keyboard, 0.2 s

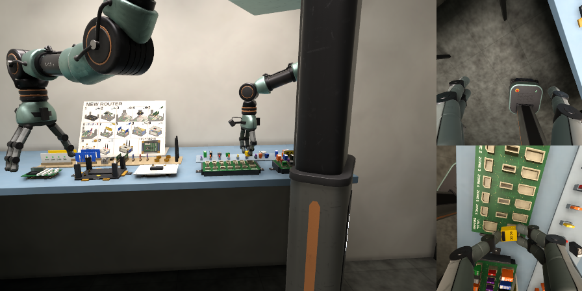R 120 256 1063, -1 100 0, -29 0 96, 22, tips 0 -20 145, 12 19 147, -12 19 147. L -458 178 678, 0 100 0, 49 0 87, 126, tips 0 75 145, 12 -74 147, -12 -74 147. Base. Camera 334, 0 21 98, 100 1 0

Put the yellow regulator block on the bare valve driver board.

R> d9 f12 s29 e9 x15
